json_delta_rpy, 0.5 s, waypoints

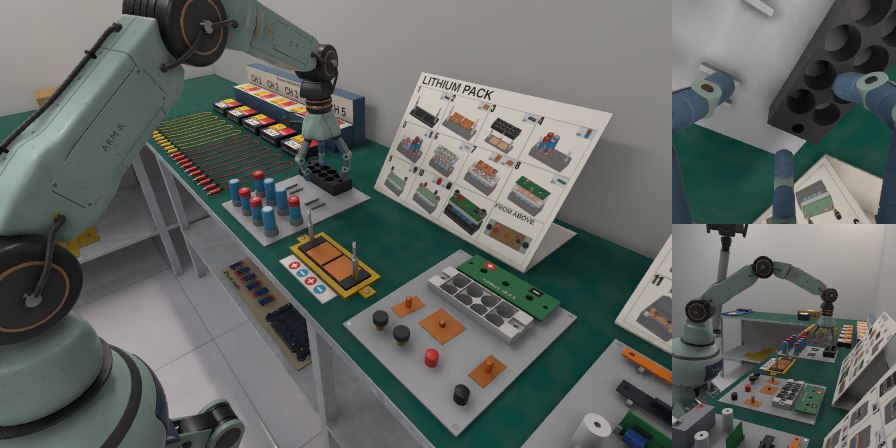R 560 217 64, 0 0 -100, 100 -3 0, 80, tips 0 -48 147, 41 24 146, -41 24 146. Base. Camera 73 -491 490, 48 67 -57, 79 -62 -5

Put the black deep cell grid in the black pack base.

{"arm": {"position": {"x": 14.5, "y": 34.5, "z": -0.2}, "rotation": {"roll": -0.4, "pitch": -0.1, "yaw": 0.6}, "thumb": {"thumb_x": 0.0, "thumb_y": 0.2, "thumb_z": 0.0}, "index": {"index_x": 0.3, "index_y": 0.1, "index_z": 0.0}, "middle": {"middle_x": -0.3, "middle_y": 0.2, "middle_z": 0.0}}}
